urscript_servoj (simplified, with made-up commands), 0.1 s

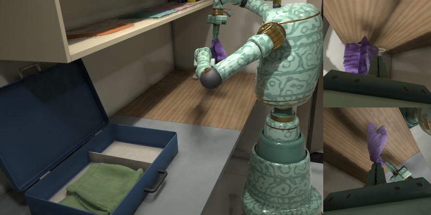R joints 120 39 -91 116 143 -103 50, 402 -113 382, 8 15 -99, -86 51 1, 2. L joints 62 43 -70 121 86 -54 4, 426 11 219, 19 -77 -61, 98 20 5, 2. Torso joints 348. Base. Camera -104 1672 748, 41 -82 -39, -91 -41 -9
right: servoj([2.0976, 0.6863, -1.5819, 2.0268, 2.4924, -1.8040, 0.8805])
right: rq_move(251)
left: servoj([1.0853, 0.7511, -1.2220, 2.1033, 1.5044, -0.9358, 0.0626])
left: rq_move(251)
set_torso([0.348])
set_base([0.000, 0.000, 0.0000])

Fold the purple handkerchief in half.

right: servoj([2.0594, 0.6831, -1.5658, 2.0179, 2.4848, -1.8205, 0.7863])
right: rq_move(255)
left: servoj([1.2319, 0.7832, -1.2582, 2.1213, 1.6827, -1.1221, 0.1190])
left: rq_move(255)
